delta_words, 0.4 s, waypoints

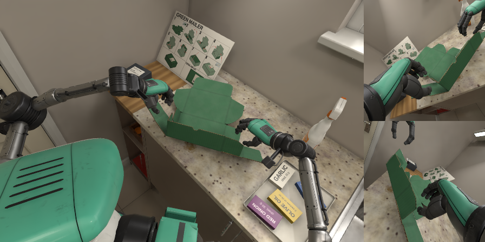R 255 637 482, -24 90 36, -48 -44 76, 31, tips 15 24 125, 21 70 126, 4 70 125, -12 71 121, -28 72 110. L -37 559 546, 14 98 11, -69 17 -71, 37, tips 15 -21 124, 21 -73 125, 4 -73 126, -12 -74 122, -28 -76 109. Base. Camera 1708, 4 76 65, 100 -5 0

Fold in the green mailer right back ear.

R left 1 up 1 close 1t500500500i500500500m500500500r500500500l500500500 L right 106 down 38 near 24 tipnear 9 ccw 16 tipleft 9 open 1t500500500i500500500m500500500r500500500l500500500 B500500500
